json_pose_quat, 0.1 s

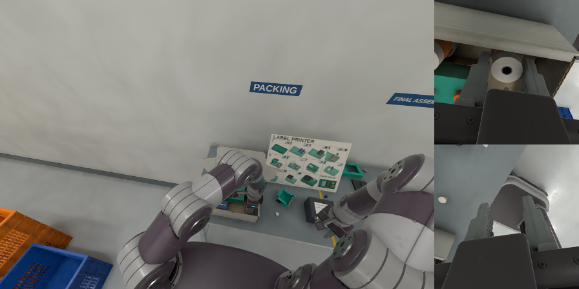R 315 -367 159, 0 0 -100, -75 -66 0, 39. L 402 -84 61, 0 -1 -100, -100 0 0, 40. Base. Camera 22 13 868, 69 14 -71, 19 -98 0
{"right": {"position": [0.315, -0.367, 0.159], "rotation": [0.000, -0.911, 0.412, 0.001], "gripper": 0.039}, "left": {"position": [0.402, -0.084, 0.061], "rotation": [0.003, 0.708, -0.706, 0.002], "gripper": 0.040}, "base": [0.000, 0.000, 0.000]}

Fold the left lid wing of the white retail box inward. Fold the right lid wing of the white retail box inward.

{"right": {"position": [0.319, -0.364, 0.164], "rotation": [0.003, -0.923, 0.384, -0.002]}, "left": {"position": [0.402, -0.084, 0.079]}}
